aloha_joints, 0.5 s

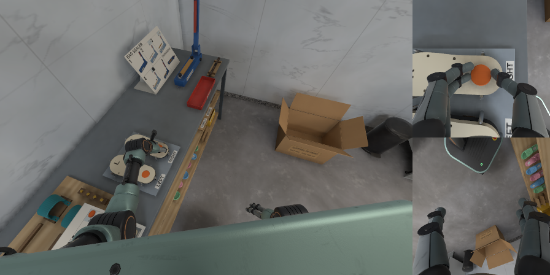R joints -51 0 135 0 -80 -32, 165 -238 956, 6 0 -100, 85 53 5, 126, tips 0 -75 146, 12 74 147, -12 74 147. L joints 15 -2 63 9 -49 57, 601 187 884, 49 -15 -86, -46 -88 -11, 32, tips 0 26 145, 12 -21 146, -12 -26 147. Torso joints 930. Base. Camera 121 -9 1678, 54 -7 -84, -13 -99 0
[0.261, -0.033, 1.107, 0.153, -0.854, 0.988, 0.25, 0.000, 0.026, 0.145, 0.012, -0.021, 0.146, -0.012, -0.026, 0.147, -0.891, 0.006, 2.350, 0.005, -1.397, -0.556, 1.00, 0.000, -0.075, 0.146, 0.012, 0.074, 0.147, -0.012, 0.074, 0.147, 0.930, 0.000, 0.000, 0.000]

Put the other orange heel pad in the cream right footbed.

[0.287, -0.028, 1.020, 0.175, -0.795, 0.960, 0.13, 0.000, 0.022, 0.144, 0.012, -0.021, 0.145, -0.012, -0.019, 0.145, -0.891, 0.006, 2.350, 0.005, -1.397, -0.555, 1.00, 0.000, -0.075, 0.146, 0.012, 0.074, 0.147, -0.012, 0.074, 0.147, 0.930, 0.000, 0.000, 0.000]
